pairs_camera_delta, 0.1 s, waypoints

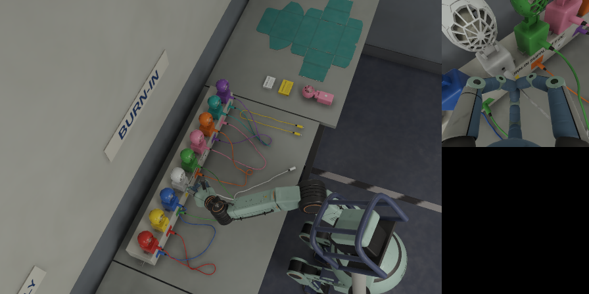R -114 174 1898, -48 -31 82, 83 13 54, 1, tips 0 -6 130, 9 4 133, -9 4 133. Base. Camera 1868, -4 -47 -88

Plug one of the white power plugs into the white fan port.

position x=-6 y=-2 z=+1 rotation rx=+0.0 ry=-0.1 rz=+0.0 grip=-1 thumb thumb_x=+0 thumb_y=+6 thumb_z=-4 index index_x=-13 index_y=-6 index_z=-10 middle middle_x=+14 middle_y=-7 middle_z=-12 | base forward=+0 left=+0 turn_left=+0.0
